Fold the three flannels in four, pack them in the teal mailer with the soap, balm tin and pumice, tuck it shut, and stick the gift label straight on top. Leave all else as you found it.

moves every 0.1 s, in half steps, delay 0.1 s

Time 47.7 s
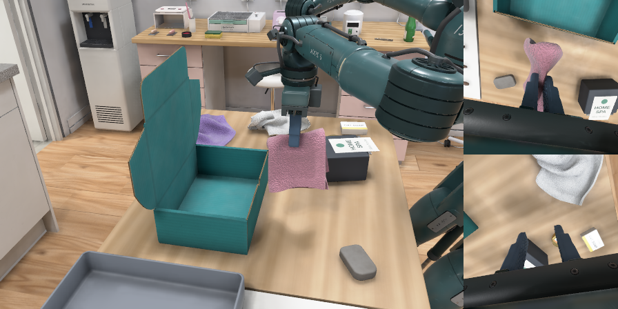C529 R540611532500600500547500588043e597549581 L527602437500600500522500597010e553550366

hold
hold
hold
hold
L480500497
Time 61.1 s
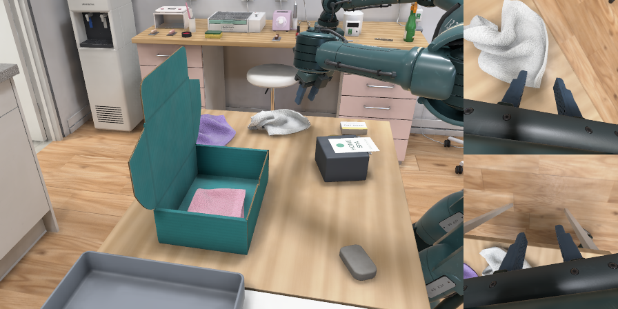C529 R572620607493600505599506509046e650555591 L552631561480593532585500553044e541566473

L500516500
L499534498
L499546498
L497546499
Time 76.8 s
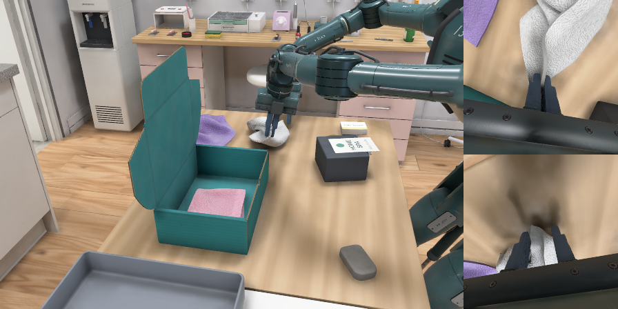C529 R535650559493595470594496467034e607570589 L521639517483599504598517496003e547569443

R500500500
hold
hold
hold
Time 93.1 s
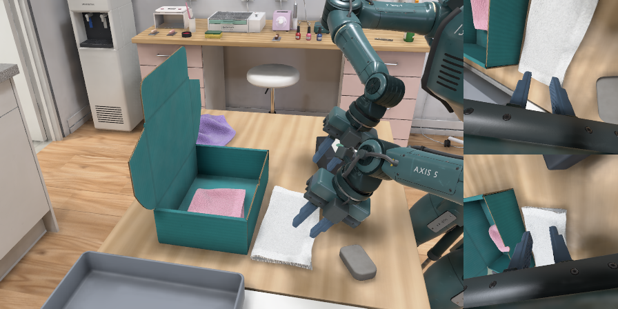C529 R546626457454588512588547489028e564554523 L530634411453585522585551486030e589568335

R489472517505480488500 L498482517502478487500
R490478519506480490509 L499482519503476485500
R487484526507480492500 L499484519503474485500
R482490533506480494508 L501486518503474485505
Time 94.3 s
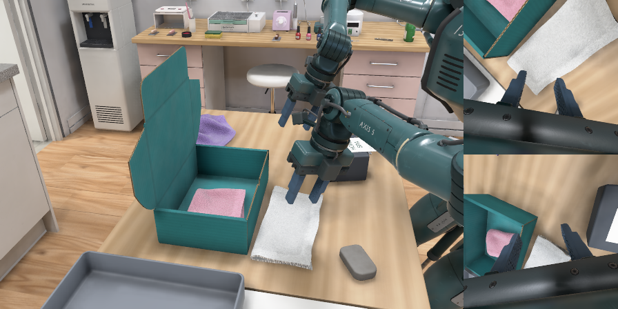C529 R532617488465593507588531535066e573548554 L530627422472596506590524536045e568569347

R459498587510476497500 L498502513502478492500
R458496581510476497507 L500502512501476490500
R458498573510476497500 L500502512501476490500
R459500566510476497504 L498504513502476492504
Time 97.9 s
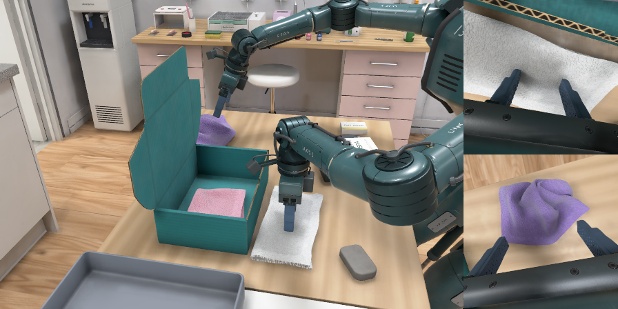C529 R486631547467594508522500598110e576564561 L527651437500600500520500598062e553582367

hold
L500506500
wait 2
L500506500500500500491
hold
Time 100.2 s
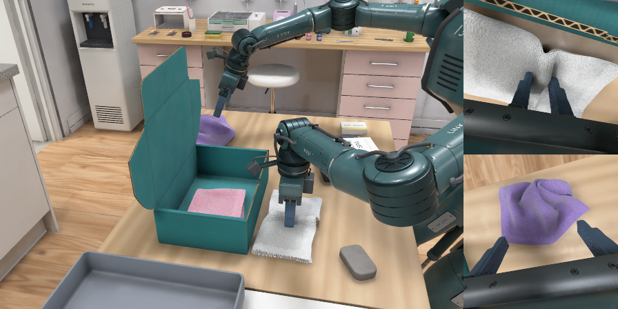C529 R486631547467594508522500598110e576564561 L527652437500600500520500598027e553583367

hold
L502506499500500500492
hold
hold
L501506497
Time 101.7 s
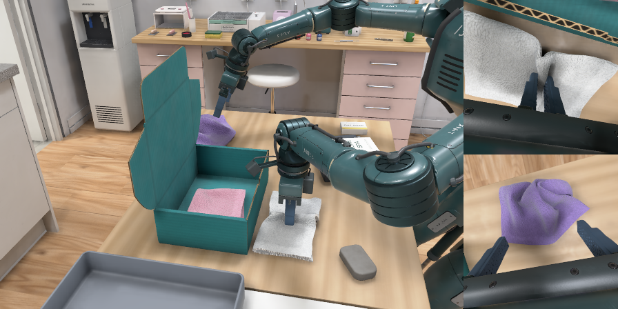C529 R486631547467594508522500598110e576564561 L527652437500600500520500598012e553583367

L501504497500500500495
L501504497500500500495
hold
L500506500
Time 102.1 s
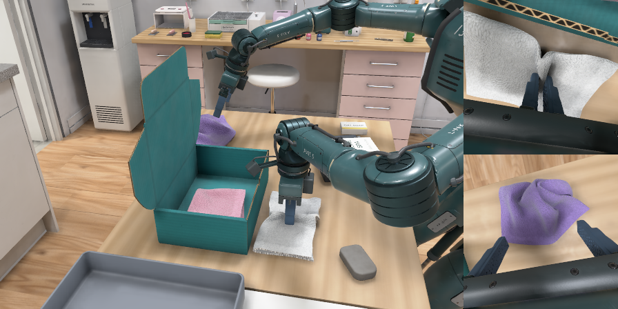C529 R486631547467594508522500598110e576564561 L527651437500600501520499598009e553583367

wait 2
L502494499e497488499
L502482499e497486499
L500470500e498484496
L500462500
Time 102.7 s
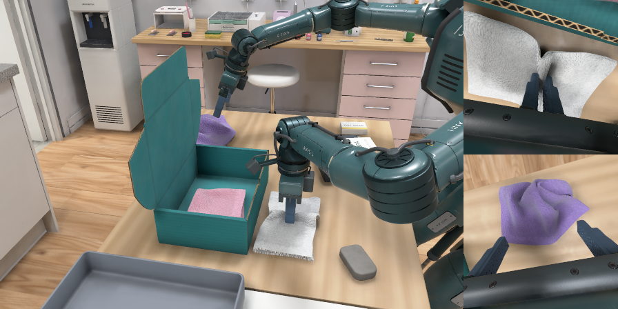C529 R486631547467594508522500598110e576564561 L527650437500600500520500598009e552581367

L499454498
L500450500
L499444503
L499440503
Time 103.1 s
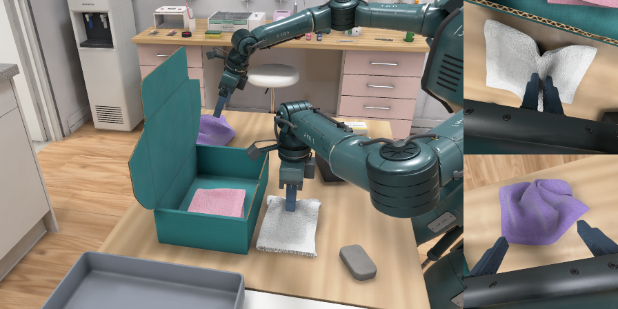C529 R486631547467594508522500598110e576564561 L527641437500600500520500598009e552577366

L500430504
L499422507500502500500
L500416509
L500414509
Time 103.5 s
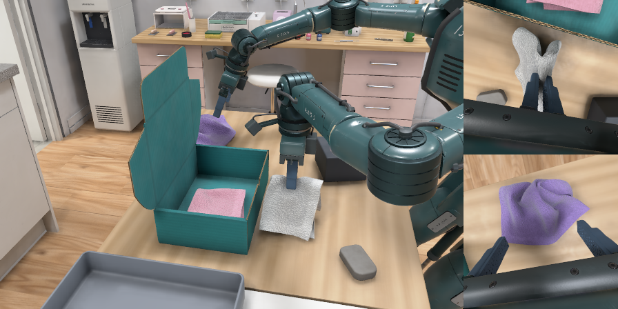C529 R486631547467594508522500598110e576564561 L527626438500600500521500598009e551572366

L501416511e489458513
L499420510
L500428509500502500500
L500438509
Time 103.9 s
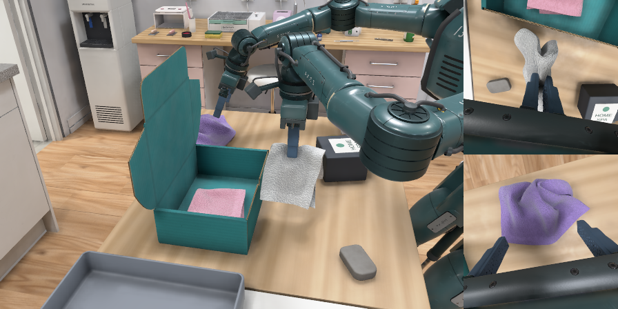C529 R486631547467594508522500598110e576564561 L527608440500600500521500598009e549564368

L500464504
hold
hold
hold
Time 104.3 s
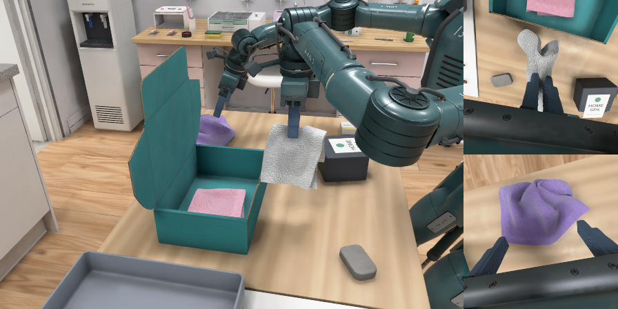C529 R486631547467594508522500598110e576564561 L527599441500600500522500598009e549561370

L500500500
hold
hold
hold
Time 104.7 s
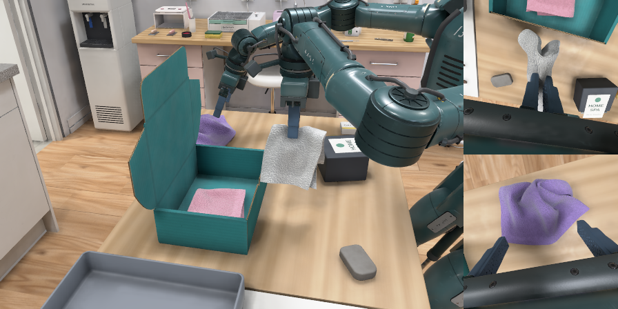C529 R486631547467594508522500598110e576564561 L527599441500600500522500598009e549561370

hold
hold
hold
hold
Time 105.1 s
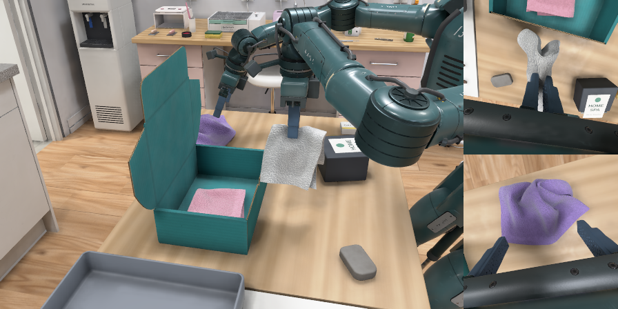C529 R486631547467594508522500598110e576564561 L527599441500600500522500598009e549561370

hold
hold
hold
hold
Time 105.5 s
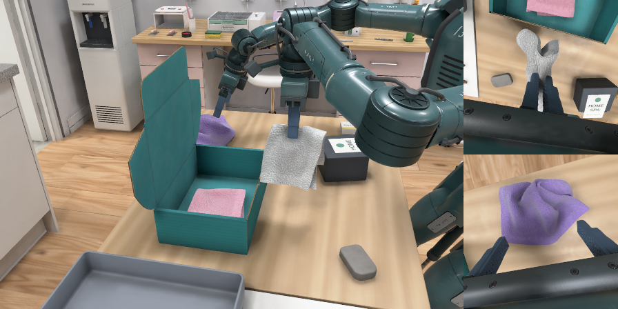C529 R486631547467594508522500598110e576564561 L527599441500600500522500598009e549561370

hold
hold
hold
hold
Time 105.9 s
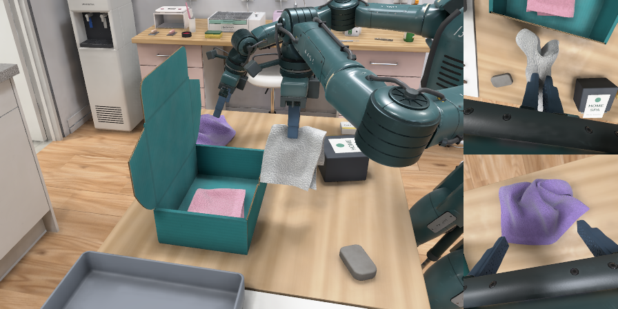C529 R486631547467594508522500598110e576564561 L527599441500600500522500598009e549561370

hold
L481500511
L461500520
L450500525
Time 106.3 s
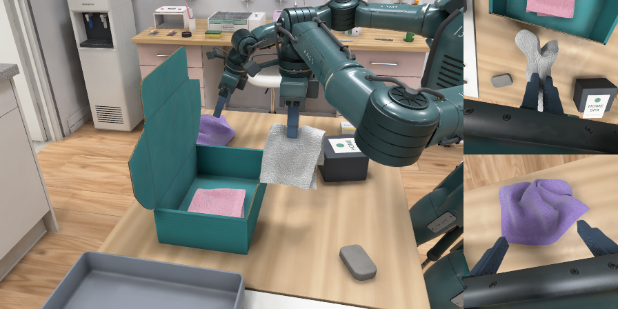C529 R486631547467594508522500598110e576564561 L526599441500600500522500598009e548561371

L448500526
L447500527
L445500528502500499500
L443500529
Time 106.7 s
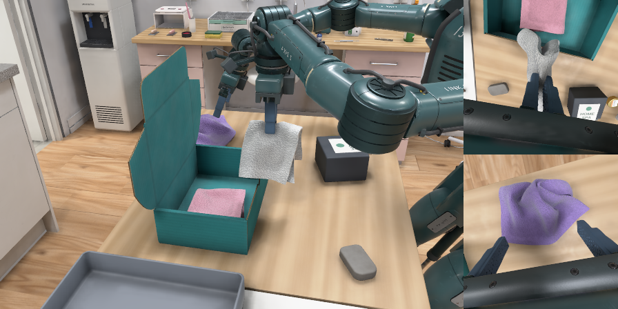C529 R486631547467594508522500597110e576564561 L515599447500600500522500598009e544560379

L446498530503500501500
L448498531
L452498529e489490547
L455500527503500501500e493490541
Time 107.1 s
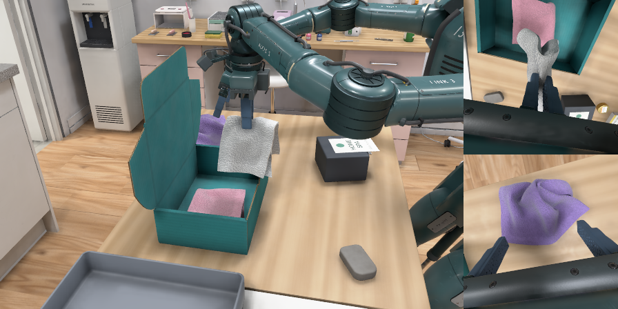C529 R486631547467594508522500598110e576564561 L503599453501600502522498598009e541560390

L461500524
L465508524503500501500
L468514525504500500500
L470522524
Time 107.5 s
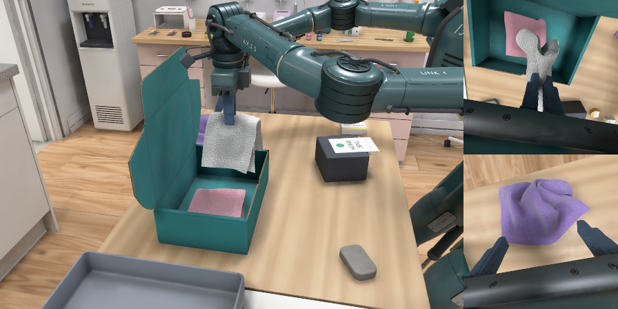C529 R486631547467594508522500598110e575564561 L494600459501600503522496598009e539559399

L473530522504500500500
L480534518504500500500
L486536512506500499500
L494534506506500499500
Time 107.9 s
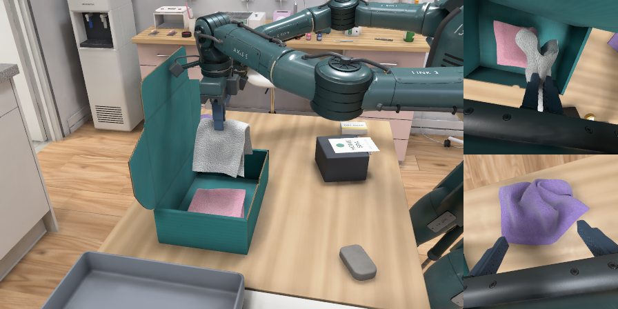C529 R486631547467594508522500598110e575564561 L488607464502600507522493597009e539563406

L497534499506500499500
L498534492506500499500
L498536488508500498500
L497536486508500498500
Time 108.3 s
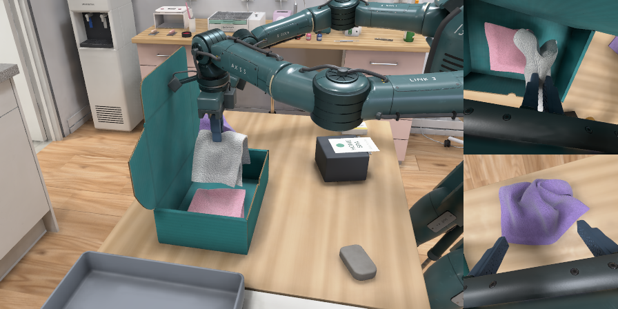C529 R486631547467594508522500598110e576564561 L487614463503599511522488597009e539567403

L496534484508500498500
L498532483508500498500
L496532480509500500500
L495530475509500500500e502512471
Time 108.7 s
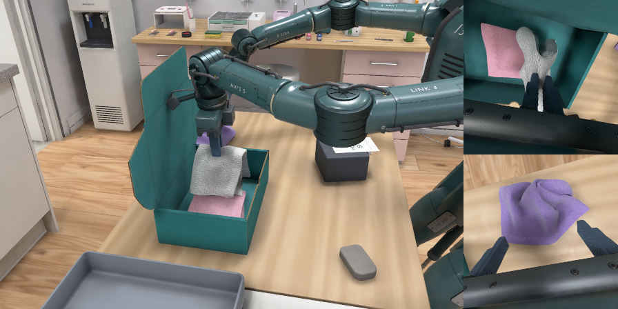C529 R486631547467594508522500598110e576564561 L486621460504598517521483596009e540572399

L492530470508500498500
L492528468508500498500
L493528467510500497500
L494526469510500497500
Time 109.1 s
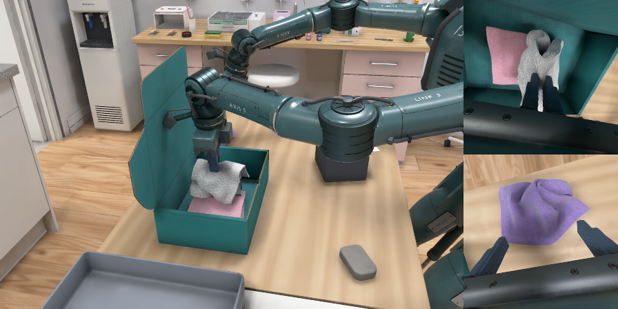C529 R486631547467594508522500598110e576564561 L485627454505597522521478595009e540574394

L493526472508500498500
L493524472506500499500
L494522473508500498500
L494522473508500498500
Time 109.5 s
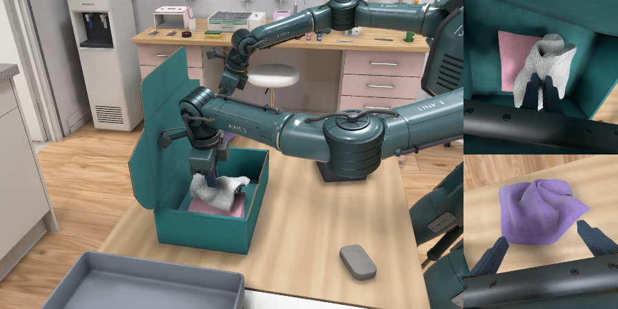C529 R486631547467594508522500598110e576564561 L484633448506596527521472594008e542578390

L494522473506500499500
L495520475506500499500
L495520475508500498500
L495518478506500499500
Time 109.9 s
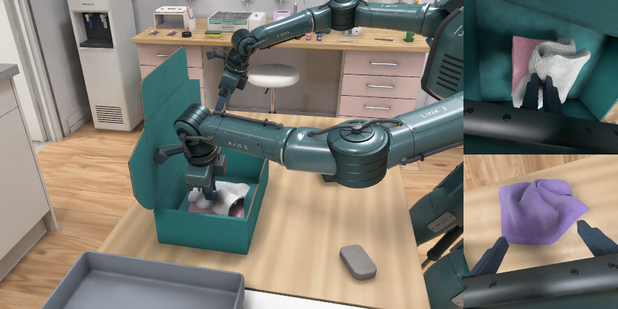C529 R486631547467594508522500598110e576564561 L483637442508595532521467592008e543581387

L496516480504500500500
L498514483504500500500
L497510486
L498504492
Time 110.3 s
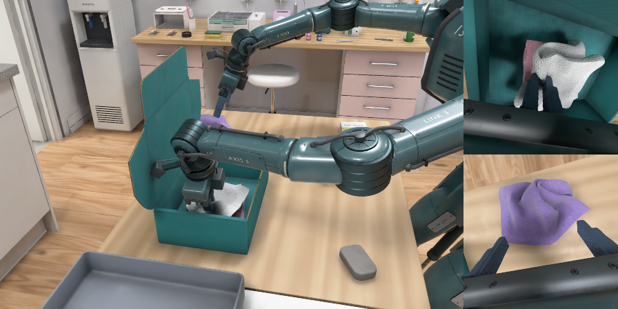C529 R486631547467594508522500598110e576564561 L482641438508593535521464591008e544583385

L499500498502500499500
L500500500
hold
hold
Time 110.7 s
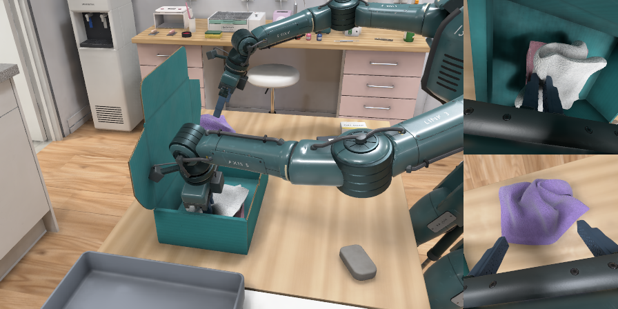C529 R486631547467594508522500598110e576564561 L481641437508593536520463591008e544583385

hold
R498502501 L500500500500500500510
R497512499
R496522497500500500497 L500498500500500500521
R495530496
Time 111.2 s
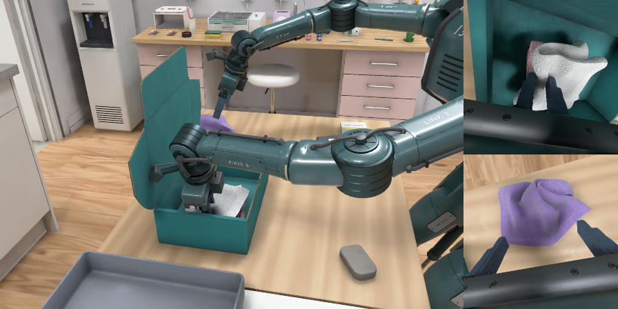C529 R485632547467594508522500598110e575565561 L481641437508593536521463591023e544583385

R495532496500500500497 L500496500500500500511
R495534496 L499490498
R495534496 L500482496496500502500
R496534497 L498474492492500502500
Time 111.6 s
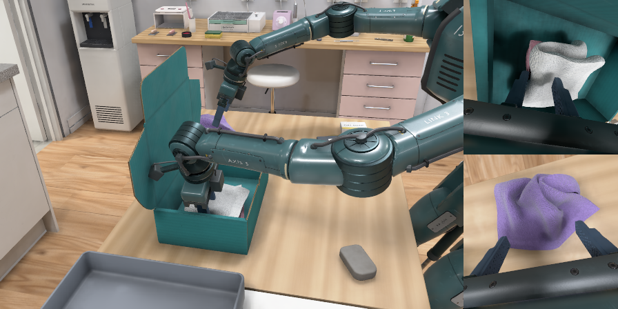C529 R484639546467594508522500598105e574568558 L481640436508593536521463591038e544583385

R496530497500500500497 L497468490489500501500
R498530496 L497464490489500501500
R496528497 L498464492489500501503
R498524496 L501466497488502502500
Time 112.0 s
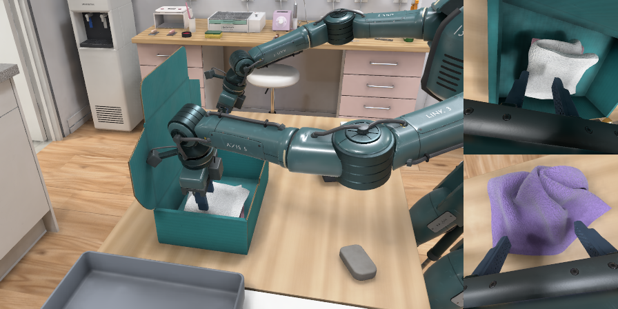C529 R484646545467594508522500597102e573573555 L481633435507596529521470593038e544579384

R499520498 L505466504487502505500e494474501
R500518500 L510466510487506505500e496470500
R500516500 L512464514484508504500
R500514500 L514464522484510504500
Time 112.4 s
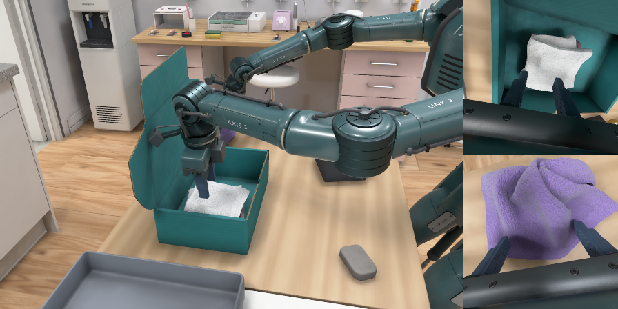C529 R484650545467594508522500598102e572575554 L482625435504598519525480595041e543573384

R498512501 L516466525484512504503
R500510500500500500497 L518468524484512504500
R500506500 L516470525484512504500
L516474525487510505500
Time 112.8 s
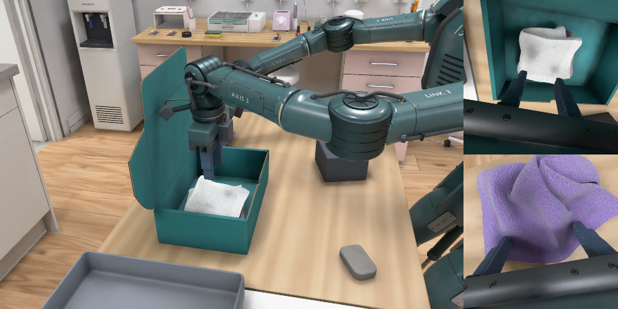C529 R483652545467594508522500598099e572577552 L486618441502600507533493594044e542569387

L514478522490510503500
L508488514494506501500
hold
hold
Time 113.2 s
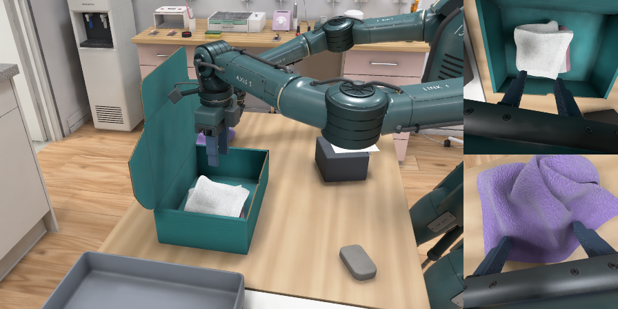C529 R483652545467594508522500598099e572577552 L488614444500600500539500592044e541566391

hold
R519506489499500498500 L508502507500506500500
R539506479498500496500 L516504512500514500500
R553506475499500494500 L521504518500518500500
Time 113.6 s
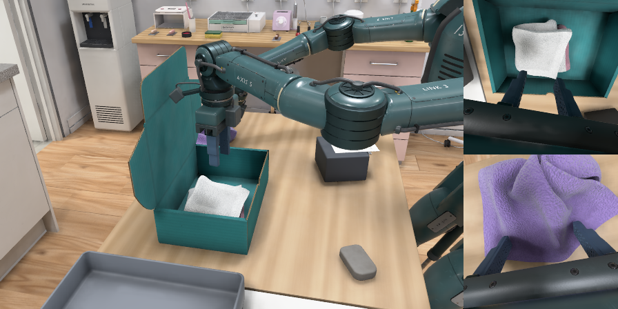C529 R486652544467594507522500598099e573576554 L489615445500600500541500591044e541566391

R556506474498500492500e513476532 L521504521500518500500
R556506474498500492500e516476530 L523504521500520500500
R558506473498500492500 L526504522500522500500
R559506474498500492500 L527504524500522500500
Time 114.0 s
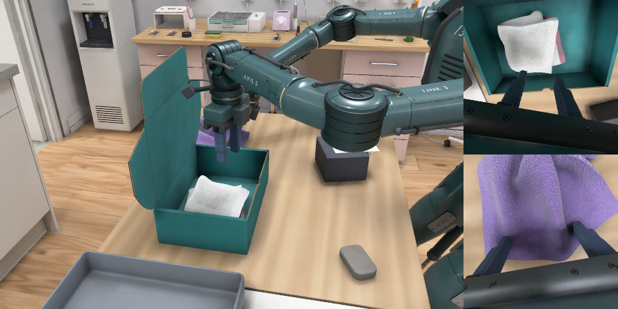C529 R497652538471595507522500598099e576572561 L494615449500600500554500584044e541567390

R559506474498500492500 L528506526500524500500
R559506474498500492500 L531506526499526498500
R557506475498500492500 L532506528499526498500
R555506476498500492500 L532506528500526500500
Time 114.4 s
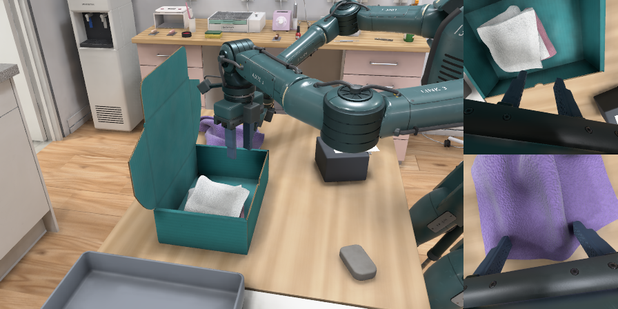C529 R508653533475597505522500598099e580569567 L501616455500600500569500573044e540567391

R554506477498500492500 L532506528500526500500
R551506481499500494500 L532506528502526499500e497498511
R548506483499500494500 L532506528502526499500
R543506483499500494500 L532506528500526500500
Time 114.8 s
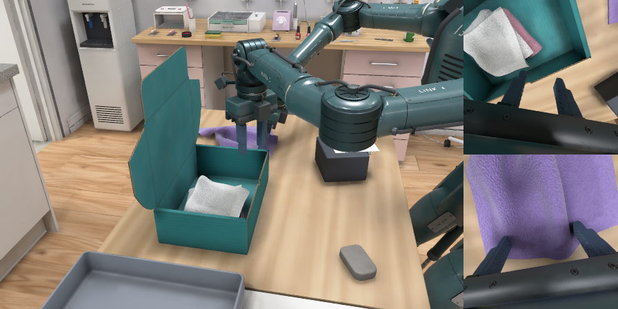C529 R519653529479598505522500598099e582567570 L507618461500600500581500558044e540568393

R537506484499500494500 L532506528500526500500
R532506487 L531506526500526500500
R528506489498500496500 L530504525500524500503
R521506493498500496500 L528504526499524498500
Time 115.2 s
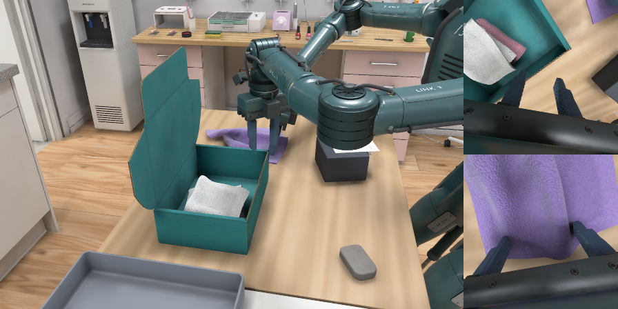C529 R526653526481598504522500598099e583566571 L514619467500600500591500541044e540569395

R514504497500500496497 L528504526499524498500
R509498500499502498500 L524506523500522500500
R506488503499506498494 L523506521500518500500
R504474507497510499500 L521504518500516500500
